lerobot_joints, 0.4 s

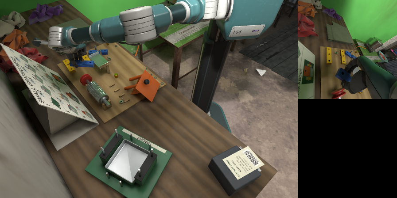R joints 107 46 102 72 31 64 -92, 63 -723 930, 0 0 -100, -99 10 0, 23, tips 15 27 124, 23 65 125, 7 65 126, -10 43 56, -22 41 51. Torso joints 667. Base. Camera 838 -438 1556, -64 4 -77, 8 100 -2
{"j1.pos": 106.9, "j2.pos": 46.4, "j3.pos": 102.2, "j4.pos": 71.6, "j5.pos": 31.0, "j6.pos": 64.1, "j7.pos": -91.9, "grip.pos": 24, "thumb_x.pos": 15.1, "thumb_y.pos": 27.2, "thumb_z.pos": 124.2, "index_x.pos": 23.3, "index_y.pos": 64.8, "index_z.pos": 125.3, "middle_x.pos": 6.6, "middle_y.pos": 65.1, "middle_z.pos": 126.0, "ring_x.pos": -10.4, "ring_y.pos": 42.9, "ring_z.pos": 55.7, "little_x.pos": -21.9, "little_y.pos": 41.4, "little_z.pos": 51.0, "t1.pos": 666.6, "forward.pos": 0.0, "left.pos": 0.0, "turn_left.pos": 0.0}

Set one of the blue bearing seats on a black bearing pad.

{"j1.pos": 109.9, "j2.pos": 28.8, "j3.pos": 103.7, "j4.pos": 81.4, "j5.pos": 28.9, "j6.pos": 59.8, "j7.pos": -98.2, "grip.pos": 8, "thumb_x.pos": 17.1, "thumb_y.pos": 46.2, "thumb_z.pos": 118.7, "index_x.pos": 22.9, "index_y.pos": 55.9, "index_z.pos": 123.2, "middle_x.pos": 5.6, "middle_y.pos": 55.4, "middle_z.pos": 121.5, "ring_x.pos": -10.2, "ring_y.pos": 42.4, "ring_z.pos": 55.7, "little_x.pos": -21.3, "little_y.pos": 40.9, "little_z.pos": 51.8, "t1.pos": 666.6, "forward.pos": 0.0, "left.pos": -0.1, "turn_left.pos": 0.0}
